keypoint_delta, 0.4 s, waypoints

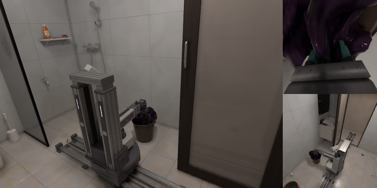R -10 927 1641, 9 98 15, -73 -3 68, 50. Base. Camera 1228, -2 37 93, 100 5 0

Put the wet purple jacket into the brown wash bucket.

R500500500532501470468499530 B500500500
